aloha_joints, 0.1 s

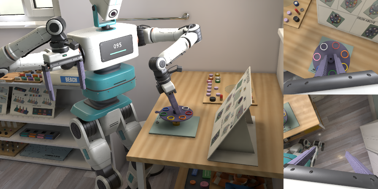R joints 171 83 -132 128 -58 115 -132, 262 -359 304, 0 0 -100, 0 -100 0, 128. L joints 96 19 -105 109 -99 92 -32, 419 108 89, 17 28 -95, 85 -52 0, 26. Torso joints 334. Base. Camera 1287 -889 748, -68 61 -40, 69 72 -7
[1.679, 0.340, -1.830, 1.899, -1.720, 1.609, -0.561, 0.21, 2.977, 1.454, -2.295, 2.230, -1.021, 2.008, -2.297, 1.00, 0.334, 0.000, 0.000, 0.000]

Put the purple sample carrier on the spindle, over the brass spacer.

[1.674, 0.339, -1.834, 1.899, -1.726, 1.605, -0.559, 0.13, 2.977, 1.454, -2.295, 2.231, -1.021, 2.008, -2.297, 1.00, 0.334, 0.000, 0.000, 0.000]
